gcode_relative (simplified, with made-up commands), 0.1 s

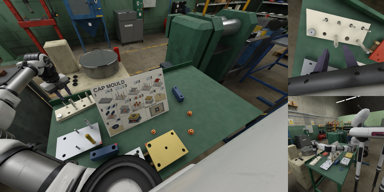R 825 204 157, 0 0 -100, 60 -80 0, 36. Base. Head -26 47. Camera 242 -35 606, 62 -30 -73, -43 -90 0

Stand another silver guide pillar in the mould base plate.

G91 G1 X0.2 Y0.3 Z-4.0
